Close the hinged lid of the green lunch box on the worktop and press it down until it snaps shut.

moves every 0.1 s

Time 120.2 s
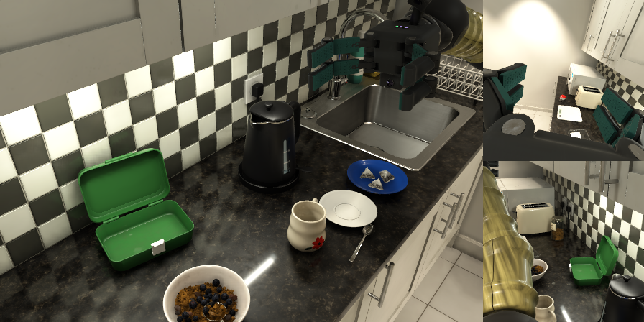C535 R531555366433508426427511567112e644589495

R500500499
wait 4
R499501500
R496503501502501499500
R491506503504502498500
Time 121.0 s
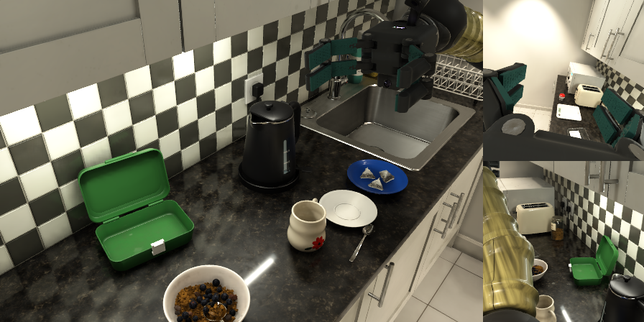C535 R530556366432510427428511568112e644589495

R487509505505503498500
R484512507506503497500
R481515509507504496500
R477517511508505496500
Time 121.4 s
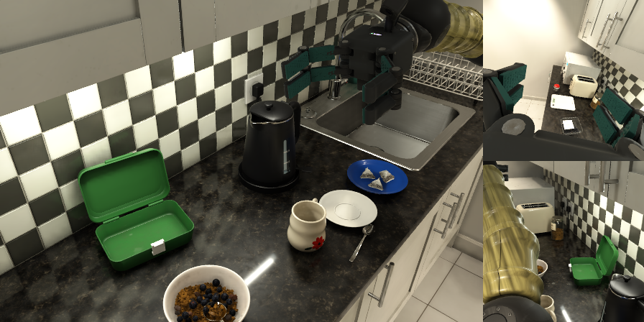C535 R522563370429520432432507573112e641586494

R475520513510505495500
R472523515511506494500
R471525517512507493500e483489498
R470527519513507493500
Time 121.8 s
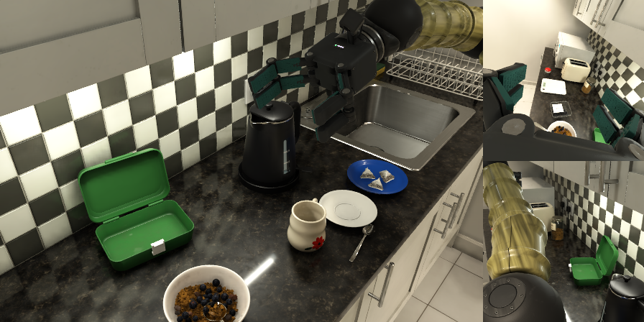C535 R511572377427536442438501579112e636581493

R466532523515508492500
R467532522514507492500e478489495
R470531522514507492500e477491494
R471531523514508491500e474493493
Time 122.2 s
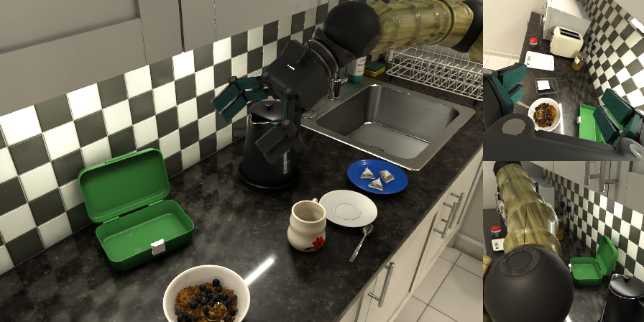C535 R496587388427556460446490584112e626577491

R472531523514508491500e474495493
R474532523514507491500e474496492
R476531523514507492500e475497492
R478530522513507492500e474499491
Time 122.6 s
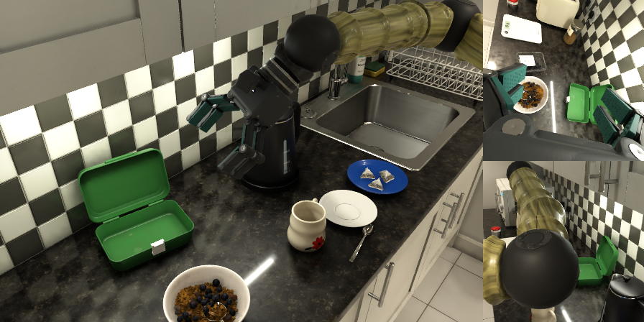C535 R485601398433571480453479586112e615575488

R480530521513507491500e474501491
R482529519512506492500e476502491
R484527517511506493500e477504491
R488525516510506493500e478506491
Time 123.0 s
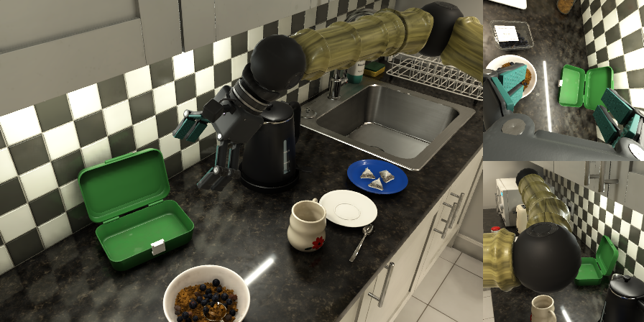C535 R477614407441581499457470585112e605576484

R490523515509505493500e481506492
R491521513508504494500e484505493
R493518510507504494500e483505492
R494514509507504495500e487504494
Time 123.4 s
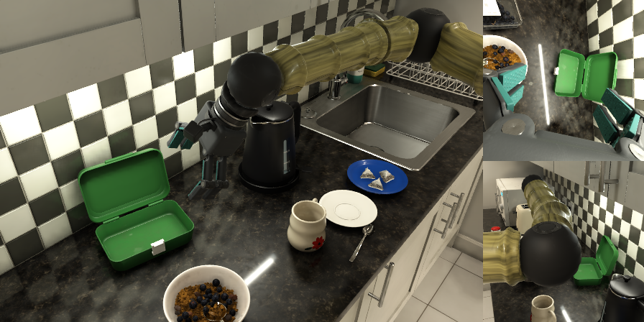C535 R473623413450586512459465584112e597579481

R496512506505503496500e488505494
R498509504504502497500e493505497
R499506503e496502498
R499503501e498503499
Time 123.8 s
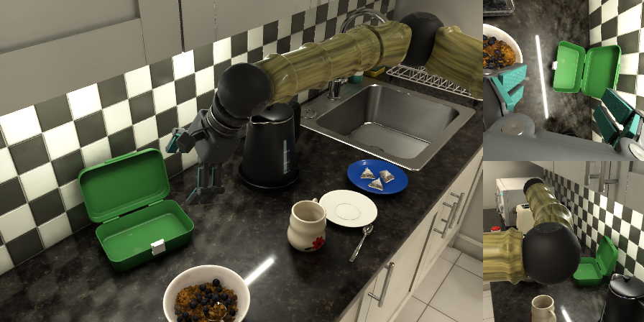C535 R472627415453587517460462583112e594580479

R500500499501500500500e498502499
Re500499500
hold
hold
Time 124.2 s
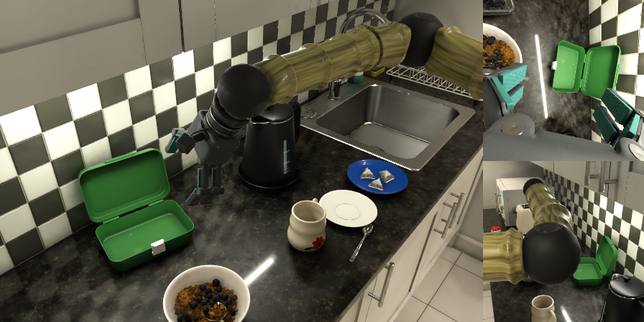C535 R472627415453586517460461583112e594581479

hold
hold
hold
hold
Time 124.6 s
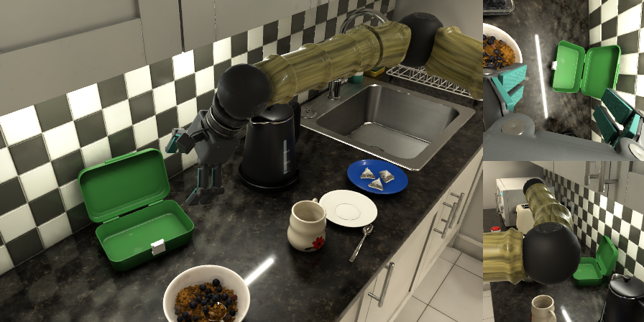C535 R472627415453586517460461583112e594581479

hold
hold
hold
hold
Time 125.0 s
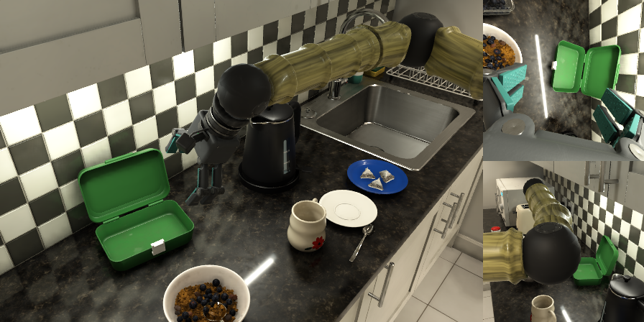C535 R472627415453586517460461583112e594581479

hold
hold
hold
hold
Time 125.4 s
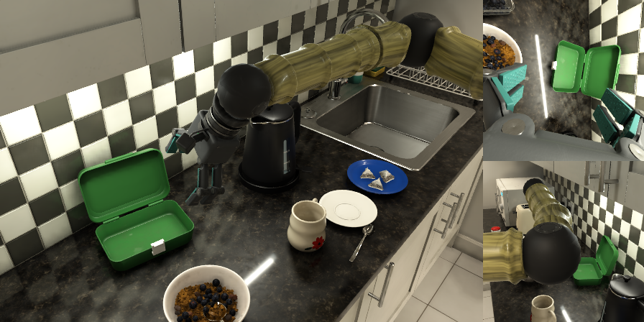C535 R472627415453586517460461583112e594581479

hold
hold
hold
hold
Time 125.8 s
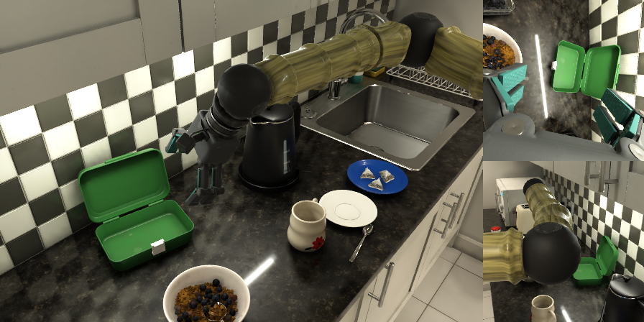C535 R472627415453586517460461583112e594581479

hold
hold
hold
hold
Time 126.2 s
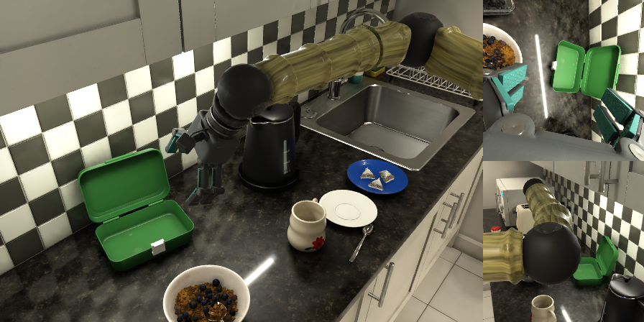C535 R472627415453586517460461583112e594581479

hold
hold
hold
hold
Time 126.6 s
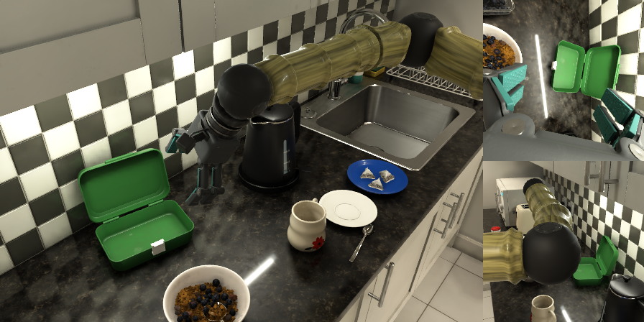C535 R472627415453586517460461583112e594581479

hold
hold
hold
hold
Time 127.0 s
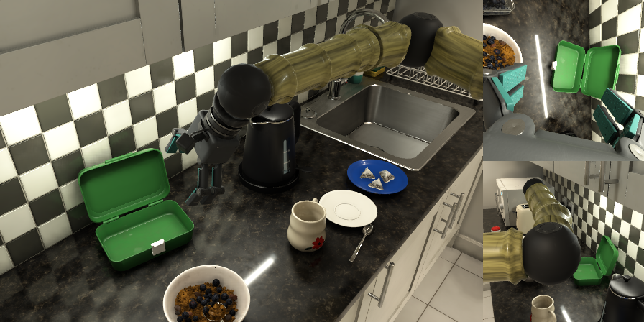C535 R472627415453586517460461583112e594581479

hold
hold
hold
hold
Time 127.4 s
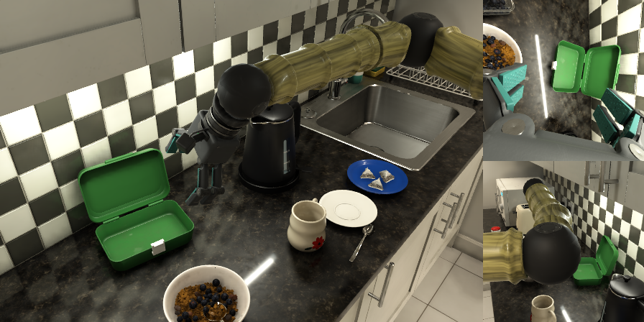C535 R472627415453586517460461583112e594581479

hold
hold
hold
hold
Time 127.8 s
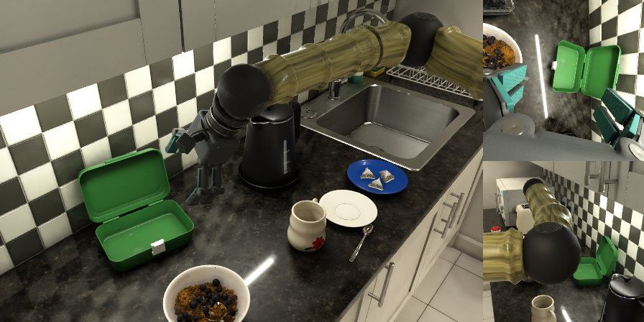C535 R472627415453586517460461583112e594581479

hold
hold
hold
R495505510500500500460
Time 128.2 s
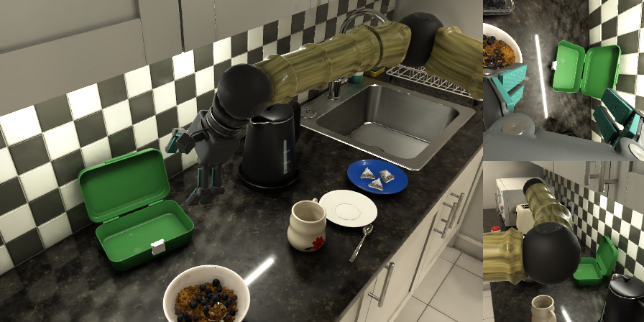C535 R472627415453586517460461583112e594581479

R489510522500500500460
R484513532500500500460
R481512538500500500460
R481510540500500500460
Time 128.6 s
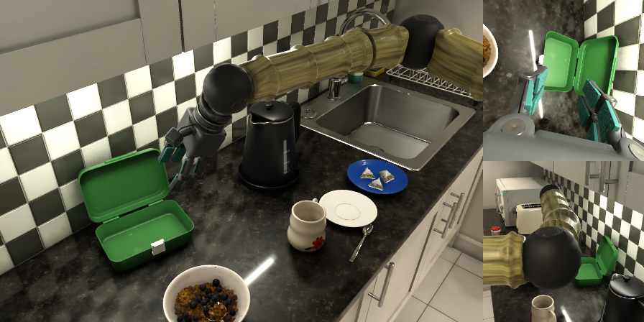C535 R464633430454587517460462583055e595582480

R482507539501500500460
R481505539501500500460e499506500
R481503539500500501477
R481503540
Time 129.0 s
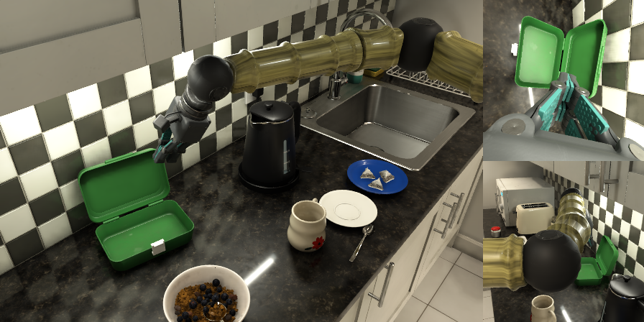C535 R455636448454587517459462583000e595584480

R481501541501500500500
R481500539
R480499538
R481499538
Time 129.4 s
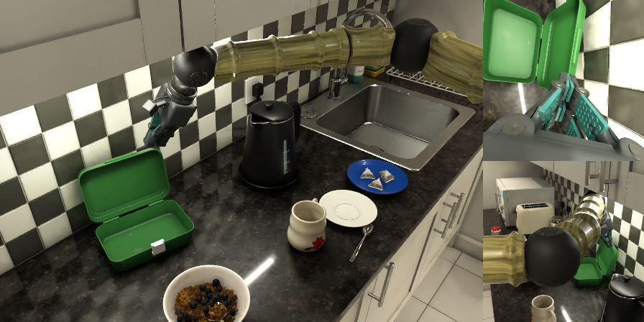C535 R446636466454587517459462583000e592584478

R481501538
R484509530
R487518520e489509494
R492524512e493511496
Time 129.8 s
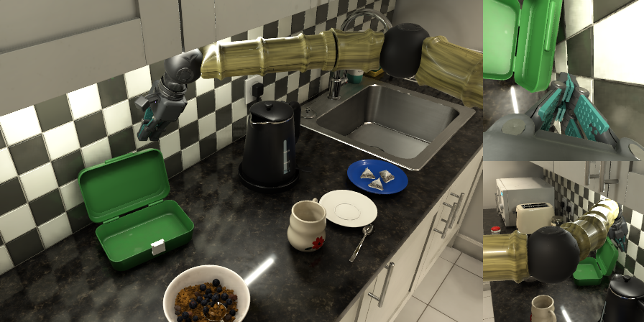C535 R440642478454587517459462583000e587585475

R496525505e496510498
R500516497
R505506491
R510497485
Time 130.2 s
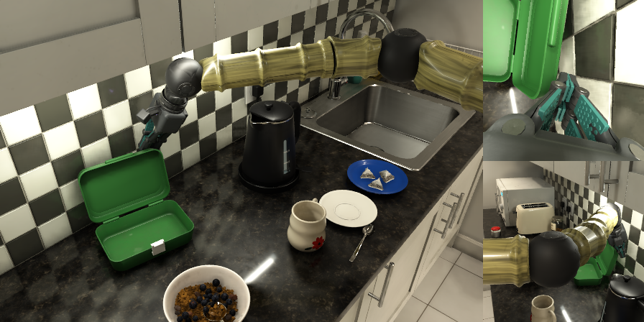C535 R441649477454587518459461583000e587588475

R513491479
R513491471500500498500
R511494466499499496500
R507499460497499493500
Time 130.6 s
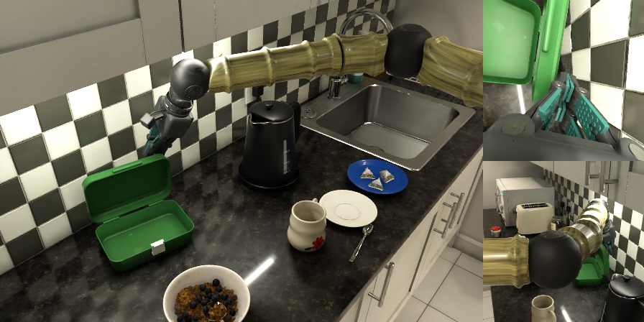C535 R446646465457589516457464583000e589586477

R505505456496499490500
R503508456496498488500e478503486
R503510457496498488500e478504485
R504514459496498488500
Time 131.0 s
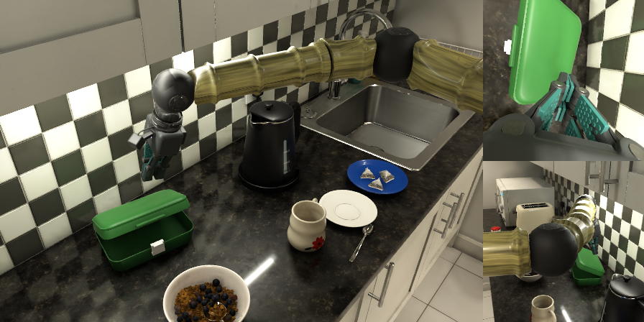C535 R447650446472595510450477584000e581586471

R504515461496498488500
R504518463496499488500
R503521465496499487500
R504523464495498487500
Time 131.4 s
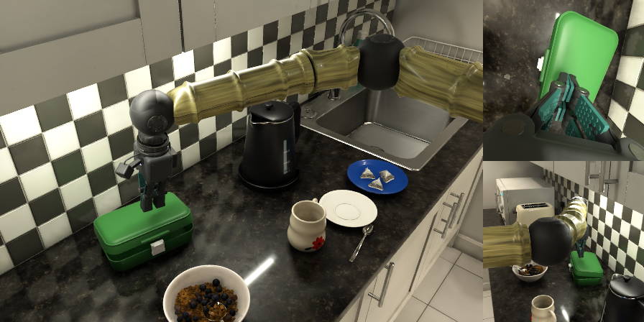C535 R449659430491599504445492583000e570587463

R504522466495498487500
R503513480497499492500
R501503493
R502499500500500500500
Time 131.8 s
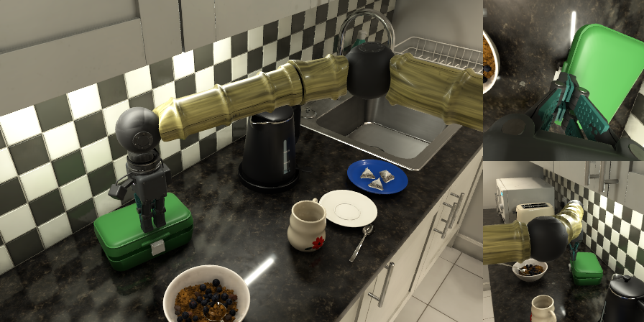C535 R450664423500600500444500583000e564589457

hold
R500499499
hold
R499499499
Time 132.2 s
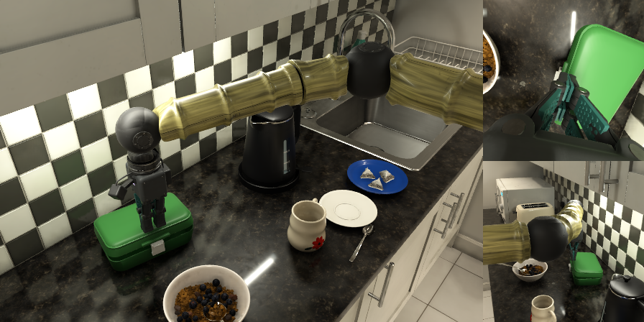C535 R450663422500600500444500583000e564589457

hold
R500499499
hold
hold
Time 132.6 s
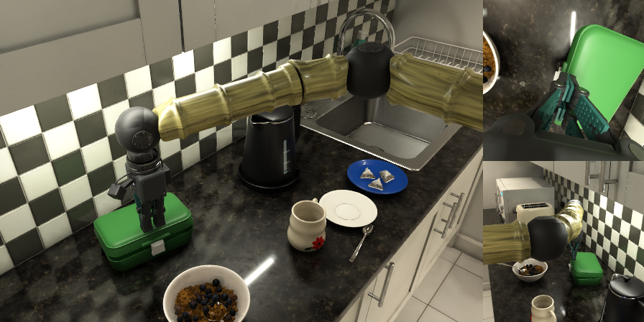C535 R450663422500600500444500583000e564589457

hold
hold
hold
hold
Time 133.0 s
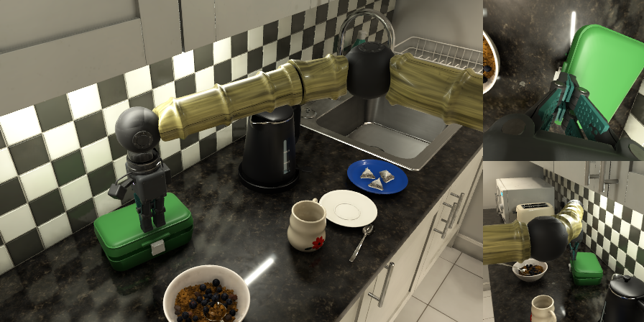C535 R450663422500600500444500583000e564589457

R499505498
R497510497
R497514497
R499514499
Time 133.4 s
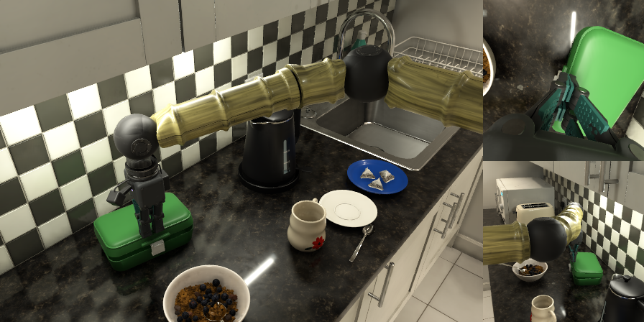C535 R449667422500600500444500583000e563591456

R500517500e500510499
R500523500e500513499
R500527501
R500531501
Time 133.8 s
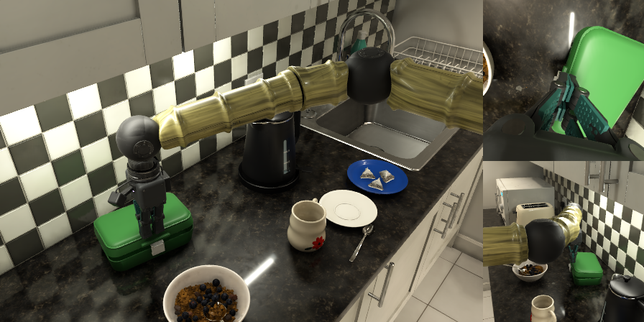C535 R449667421498600501444499583000e563592456

hold
R496504501500500499510
R496504501500500499505
R498506501499500500500
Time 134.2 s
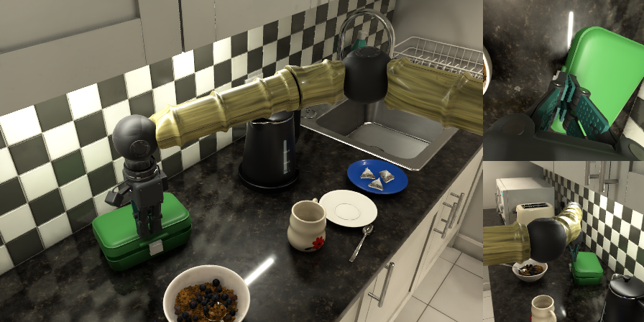C535 R448667422499600501444498583000e562591455

hold
R501507499
R500506500
R500505500
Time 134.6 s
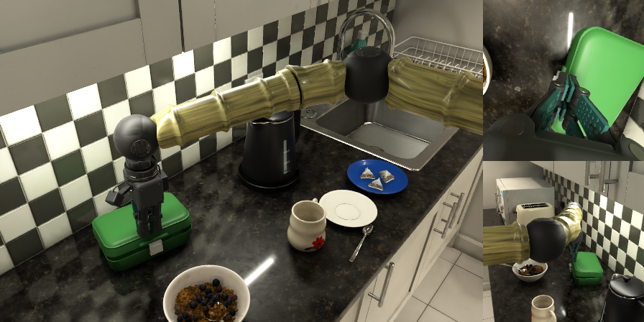C535 R448667422498600501444498583000e562591455

R501504500
R501503500
R501502500
hold
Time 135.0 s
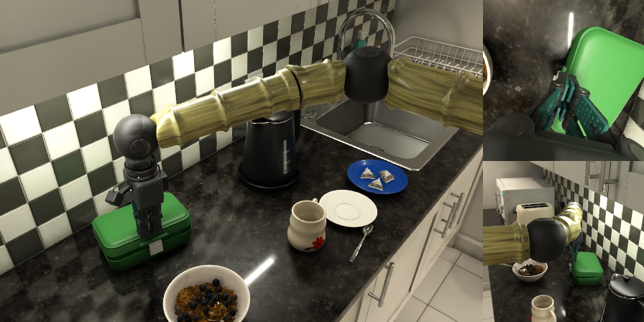C535 R448667422499600501444498583000e562591456

R500501500
hold
hold
hold
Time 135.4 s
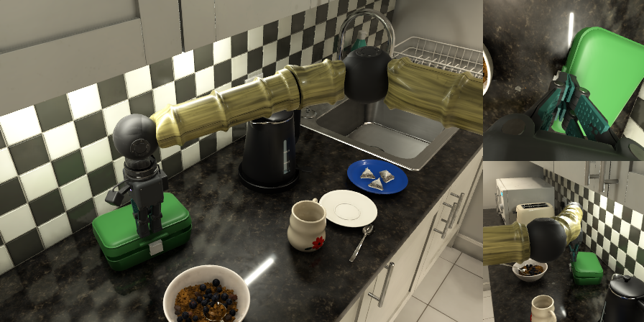C535 R448667422499600501444499583000e562591455

hold
R501506501
R501512500
R501516500
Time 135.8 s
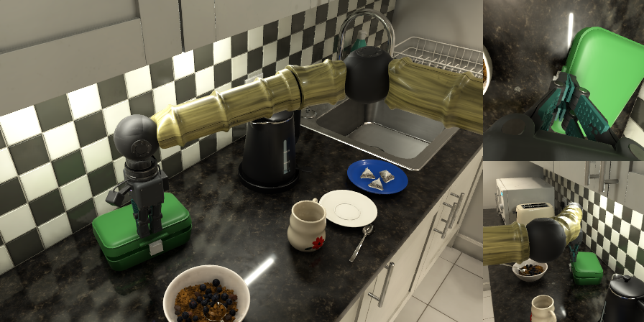C535 R448667422498600501444498583000e562591455

R501520500
R500523501
R501524501
R501524500
